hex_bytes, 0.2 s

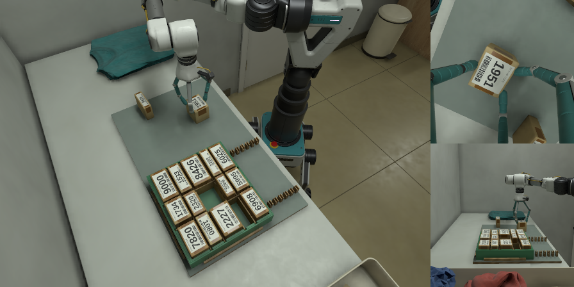R -93 793 733, 0 100 0, -85 0 -53, 58, tips 0 -51 200, 24 14 199, -23 15 200. Base. Camera 875, -1 82 57, 100 1 0

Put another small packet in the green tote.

8028046C7800800800BB98007DC7F786886B82077785681A800800800
